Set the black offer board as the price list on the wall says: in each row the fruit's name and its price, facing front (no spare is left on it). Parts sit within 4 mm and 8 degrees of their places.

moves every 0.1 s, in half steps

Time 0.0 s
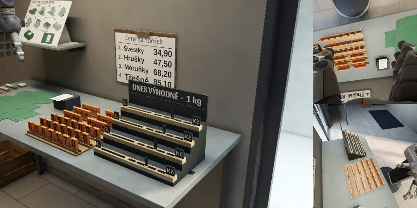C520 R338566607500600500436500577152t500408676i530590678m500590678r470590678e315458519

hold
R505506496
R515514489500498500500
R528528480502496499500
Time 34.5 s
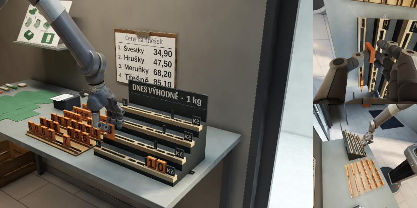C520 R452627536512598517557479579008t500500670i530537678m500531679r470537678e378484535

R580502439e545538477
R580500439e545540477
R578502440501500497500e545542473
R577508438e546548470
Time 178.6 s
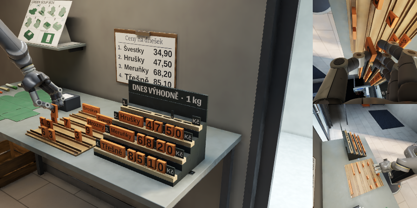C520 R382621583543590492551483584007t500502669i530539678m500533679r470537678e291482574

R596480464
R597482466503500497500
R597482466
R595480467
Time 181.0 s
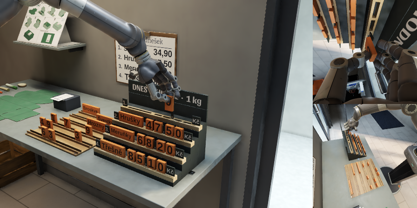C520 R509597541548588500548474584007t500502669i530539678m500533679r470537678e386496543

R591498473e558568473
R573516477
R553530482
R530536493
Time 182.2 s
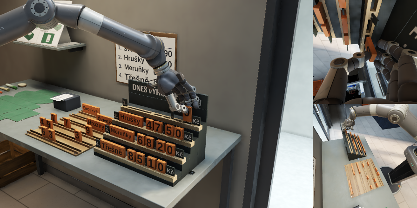C520 R527607535548588500548474584007t500502669i530539678m500533679r470537678e400515538

R499516498
R499516498
R500518500
R500518500
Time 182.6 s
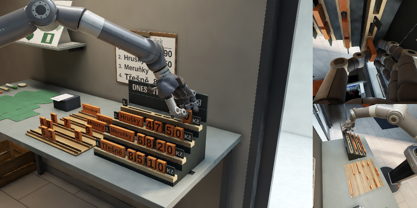C520 R527611535548588499548474584007t500502669i530539678m500533679r470537678e400517538

R500516500
R500510500
hold
hold
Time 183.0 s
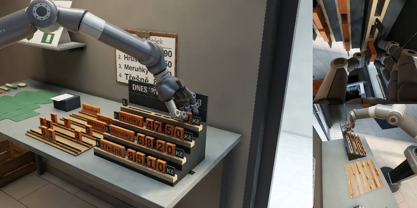C520 R527613535548588499548474584007t500502669i530539678m500533679r470537678e401518538

hold
Rt500493504m500503500
hold
Rm500503500
Rt500495502
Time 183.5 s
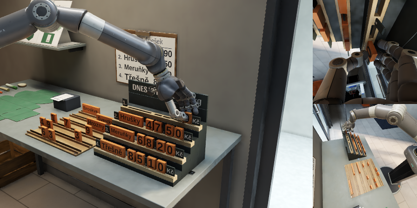C520 R527613535548588499548474584015t500497673i530539678m500535679r470537678e401518538

hold
Rt500498500m500501499
hold
hold
Rt500499500
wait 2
R500484500
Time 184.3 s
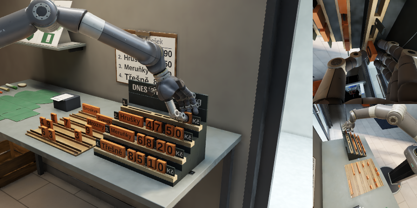C520 R527612535548588499548474584020t500493673i530539678m500537678r470537678e401518538

R496466502
R482456508
R462460518501500502500
R438474529500500504500
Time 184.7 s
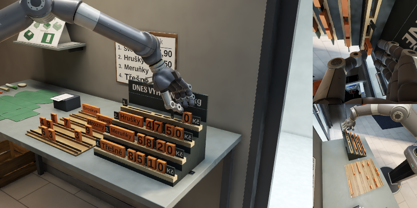C520 R523605537548588500548474584020t500493673i530539678m500537678r470537678e397510539

R418488538501500506500
R409494542501502506500
R407498543501502506500e444444537
R408500545502500508500
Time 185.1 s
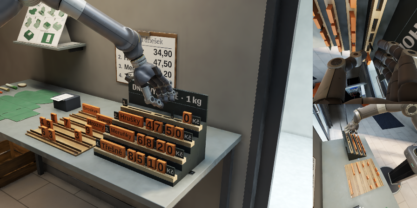C520 R501603547544590501550475583020t500493673i530539678m500537678r470537678e385496546

R408500545502500508500
R409500542500502509500
R409500542500502509500
R410500544502500510500
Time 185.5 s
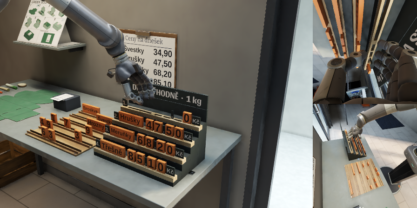C520 R481603556539592501551477583020t500493673i530539678m500537678r470537678e372486551

R409500542502500510500
R409500542500500509500
R408500545500502509500
R408500545502502510500
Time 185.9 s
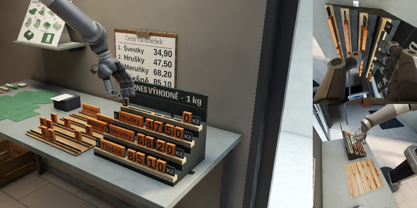C520 R460603566534594502553479582020t500493673i530539678m500537678r470537678e360479553

R409498542502500510500e447476514
R411500541502500508500e445480514
R410504544502500508500
R416520541500500509500
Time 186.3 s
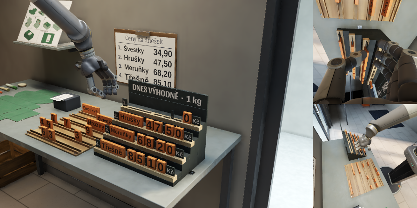C520 R440603575529596504554480582020t500493673i530539678m500537678r470537678e348473555

R425540537
R437564531500502504500
R448578526
R456584520502500504500
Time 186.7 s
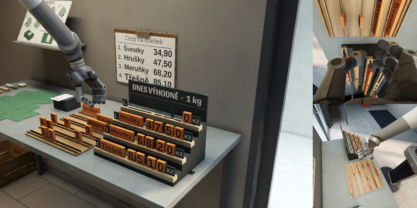C520 R428616581526596503555482581020t500493673i530539678m500537678r470537678e346476561

R457588518
R460584518501500502500
R464576517501500502500
R476560511
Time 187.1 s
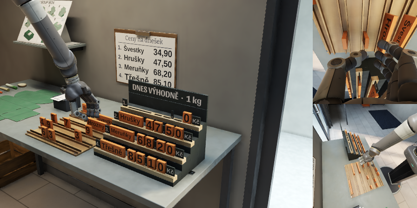C520 R418636586524597503556483581020t500493673i530539678m500537678r470537678e352483568

R491540504
R498520501
hold
hold
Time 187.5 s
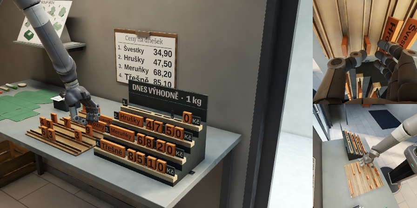C520 R418640586525597504556483581020t500493673i530539678m500537678r470537678e356486569

hold
hold
hold
R499512498
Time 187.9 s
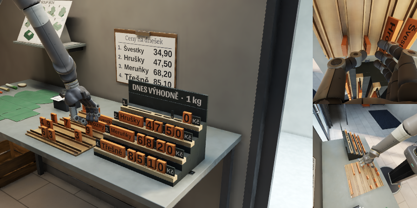C520 R418640586525597504555483581020t500493673i530539678m500537678r470537678e356486569

R499524498
R502530499
R500528500
R499522498
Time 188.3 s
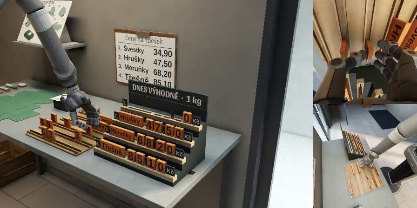C520 R418647586524597504556483581020t500493673i530539678m500537678r470537678e360490570

R497516499
R498510501
hold
hold
hold
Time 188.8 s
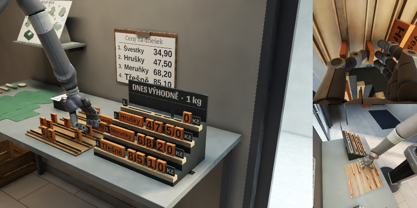C520 R417649586524597504555483581020t500493673i530539678m500537678r470537678e362491571

Rt500507496m500498501
hold
Rt500507496
Rt500505497m500497500
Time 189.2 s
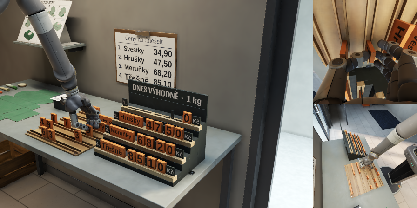C520 R417648586524597504556483581012t500500670i530539678m500535679r470537678e362491571

Rm500496500
hold
Rm500496499
Rm500495499
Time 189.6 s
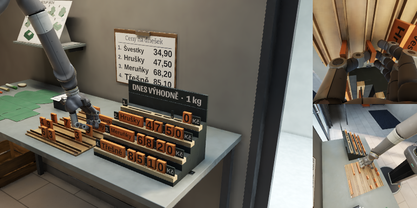C520 R417648586524597504556483581008t500501669i530539678m500533679r470537678e362491571

hold
hold
R500482500t500502500
R500462500
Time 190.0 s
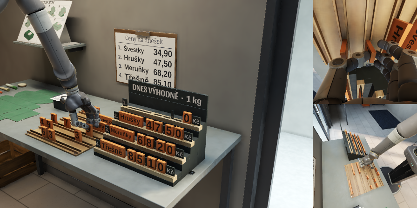C520 R418646586525597504556483581008t500501669i530539678m500532679r470537678e361490570

R500436500
R500416500
R500402500
R502400499500500500500e431450475
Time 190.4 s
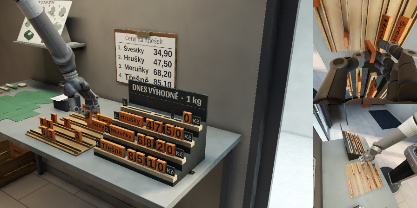C520 R417627586525597505555482581007t500502669i530539678m500532679r470537678e349480566

R509410496e446460474
R524426489e469472475
R553446477500500500500e502488475
R579462466e531500477
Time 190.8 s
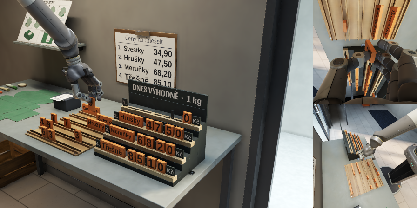C520 R426612582525597505555481581007t500502669i530539678m500532679r470537678e342473559

R592470460502500499500e545506479
R593474459e550510479
R593476459503500497500e550514479
R595476458505498496500e550514479
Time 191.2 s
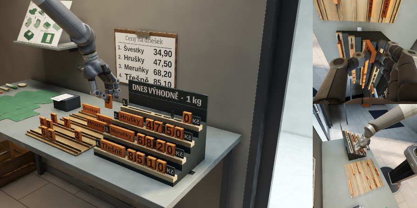C520 R444607574526596506555480581007t500502669i530539678m500532679r470537678e353475555

R593478459e552516478
R593476457503500497500e552520478
R593476457505500496500e552522478
R593476459
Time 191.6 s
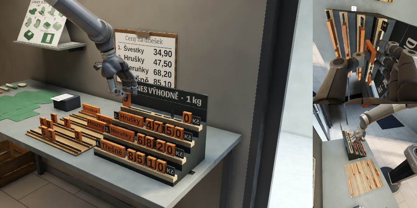C520 R467601564527596509554477581007t500502669i530539678m500532679r470537678e365480550

R593478459503500497500
R593478459505500496500
R593476457
R593474457503500497500
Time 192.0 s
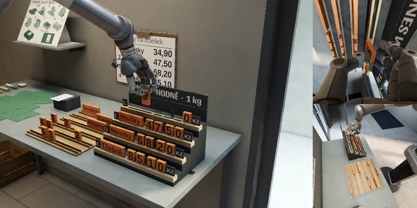C520 R488596554529595511553474581007t500502669i530539678m500532679r470537678e377487545

R593476459505498496500
R593478459
R593478457503500497500
R588482461503500497500
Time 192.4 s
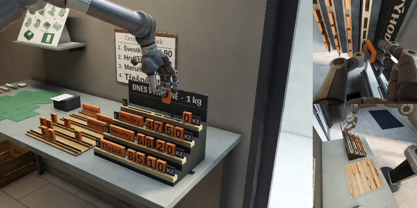C520 R509591545530594513552472580007t500502669i530539678m500532679r470537678e391500538

R573498468
R555520477
R530546488
R510562498501500497500
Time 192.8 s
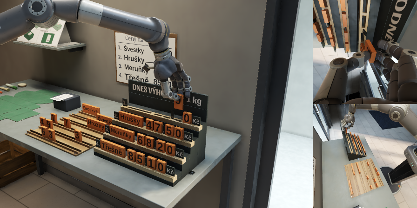C520 R519598541530594514552471580007t500502669i530539678m500532679r470537678e400514532

R501558502
R498544501
R498522501
hold
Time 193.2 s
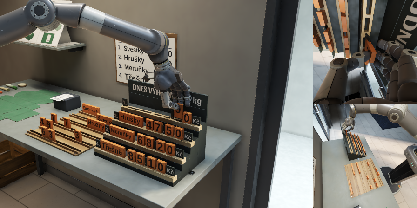C520 R519606541531594514552471580007t500502669i530539678m500532679r470537678e402517533

hold
hold
R500506500498502501500
R498512501495504504500
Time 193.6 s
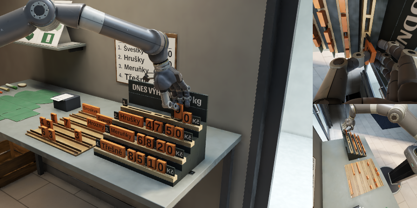C520 R519606541530594513553472580007t500502669i530539678m500532679r470537678e402517533

R498516501497504503500
R499516503
R500516500
R500518500e502510508
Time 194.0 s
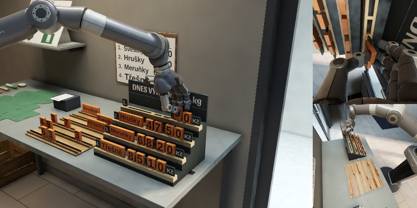C520 R519610541530595512554473579007t500502669i530539678m500532679r470537678e402519534

R500518500
R498516501
R499510498
hold
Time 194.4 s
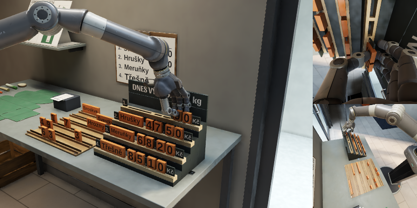C520 R518613541530595512554473579007t500502669i530539678m500532679r470537678e403521535

R500500500
hold
Rt500494504m500503500
Rt500493504
hold
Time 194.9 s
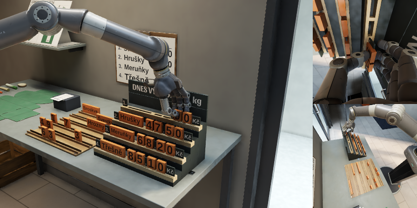C520 R518613541530595512554473579012t500498672i530539678m500534679r470537678e403521535

Rt500495502m500503500
hold
Rt500498500m500501499
hold
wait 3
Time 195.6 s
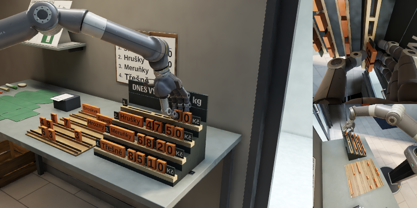C520 R518613541530595512554473579019t500494673i530539678m500536678r470537678e403521535

R500482500
R496466502
R480460509
R457468518
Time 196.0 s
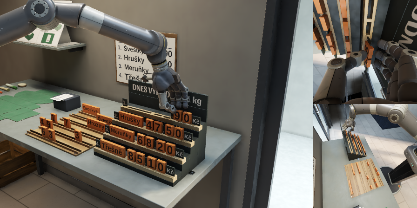C520 R516606542530595512554473579019t500494673i530539678m500536678r470537678e401516536

R432486529499500503500
R412504539
R405514542499500503500
R404516540500500504500
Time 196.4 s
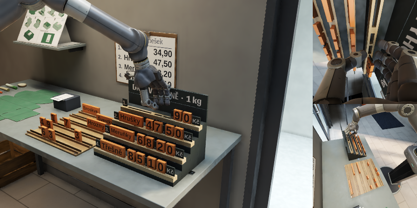C520 R496607551529595512554473580019t500494673i530539678m500536678r470537678e389499542

R404518540
R404518540500500504500
R404516540501500506500e452462525
R405516542501500506500
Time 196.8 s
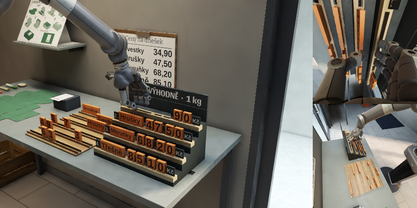C520 R477611558527596513555474579019t500494673i530539678m500536678r470537678e378489546

R405518542
R404518540501500506500
R404516540499500507500
R407518541
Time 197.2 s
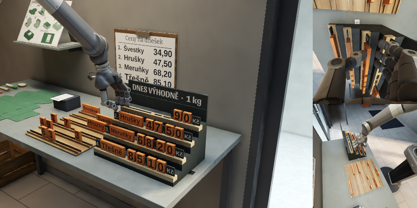C520 R453615569523596513556476579019t500494673i530539678m500536678r470537678e367481550

R407518541501498506500
R404516540
R404516540501500506500
R405518542
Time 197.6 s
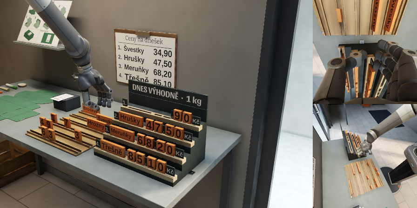C520 R435618576520597513556477579019t500494673i530539678m500536678r470537678e358476552

R405518542500500504500
R405516542501500506500e457490522
R404516540501500506500
R405518542500498504500
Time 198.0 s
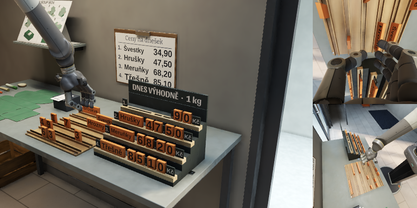C520 R411623587517598514557479579019t500494673i530539678m500536678r470537678e348474556

R406518539500498504500
R406518539500500504500
R404518540500500504500
R405516542500500504500
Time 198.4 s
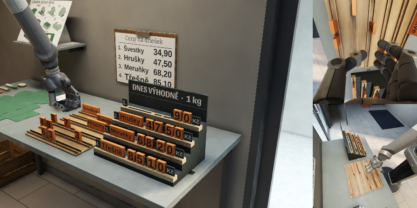C520 R389627596514598513557481580019t500494673i530539678m500536678r470537678e339473560

R405516542500500504500
R404518540502500504500
R404518540502500504500
R406518539
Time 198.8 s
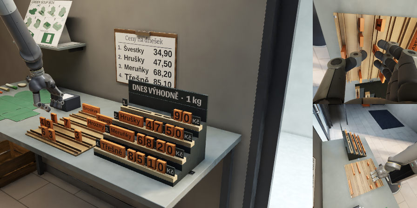C520 R370630604512598514558482579019t500494673i530539678m500536678r470537678e329473566

R416526537500498504500
R432536529
R464540517
R485536507
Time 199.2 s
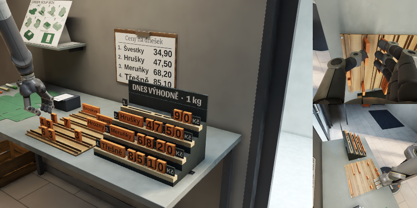C520 R355639610510599513558483580019t500494673i530539678m500536678r470537678e325478573

R496520502
hold
hold
hold
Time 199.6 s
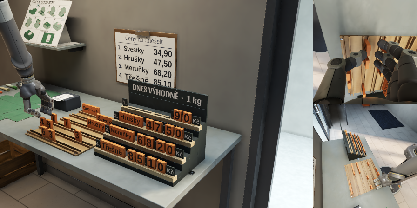C520 R355640610510599514558483580019t500494673i530539678m500536678r470537678e327479574

R502500499
R502508499
R500518500
R500526500
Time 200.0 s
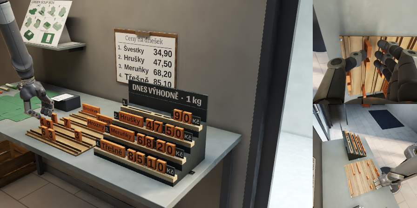C520 R355643610510599514558483580019t500494673i530539678m500536678r470537678e330480575

R500528500502500499500
R499526498
R499520498
R500512500
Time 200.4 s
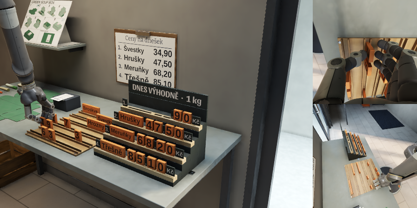C520 R355648610511598514558482580019t500494673i530539678m500536678r470537678e336484578

R500504500
hold
hold
R500500500
Rt500507496m500498501
